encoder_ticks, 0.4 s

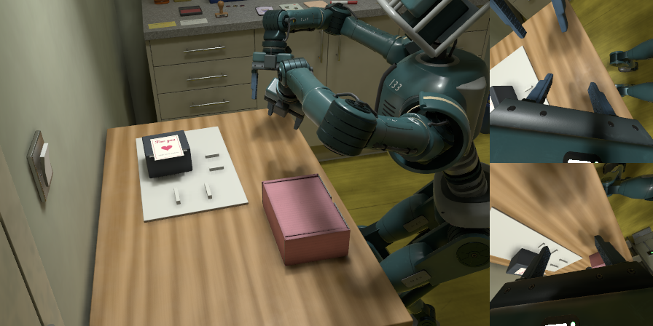R joints 106 31 -85 94 -66 80 157, 457 -29 150, 1 40 -92, -100 2 0, 85. L joints 132 51 -113 123 -61 52 138, 395 85 146, 21 -51 -83, -92 20 -35, 68. Torso joints 273. Base. Camera 168 1250 760, 24 -81 -54, -97 -25 -5
3250,2398,1083,3119,1297,2960,3833,85,3550,2629,761,3447,1350,2641,3617,68,273,0,0,2048

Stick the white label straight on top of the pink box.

3251,2395,1083,3120,1297,2960,3836,85,3551,2633,760,3451,1349,2640,3617,68,273,18,-10,2000
